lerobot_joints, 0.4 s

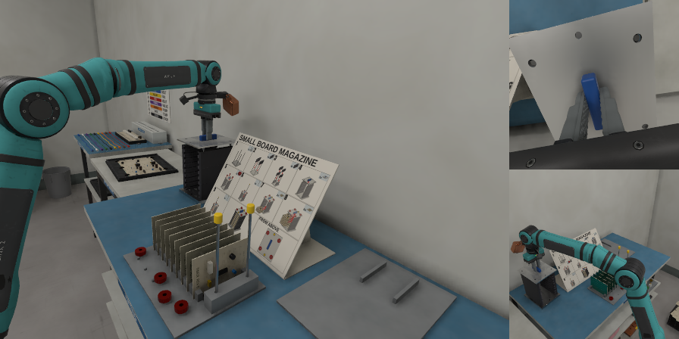R joints -8 16 71 0 93 15, 806 107 232, 0 0 -100, 12 99 0, 16. Base. Camera 120 -718 463, 72 61 -32, 66 -75 4
{"j1.pos": -8.1, "j2.pos": 15.7, "j3.pos": 70.7, "j4.pos": 0.1, "j5.pos": 93.5, "j6.pos": 14.8, "grip.pos": 14, "forward.pos": 0.0, "left.pos": 0.0, "turn_left.pos": 0.0}

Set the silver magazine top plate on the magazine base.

{"j1.pos": -8.1, "j2.pos": 15.4, "j3.pos": 72.2, "j4.pos": 0.1, "j5.pos": 92.2, "j6.pos": 14.7, "grip.pos": 6, "forward.pos": 0.0, "left.pos": 0.0, "turn_left.pos": 0.0}
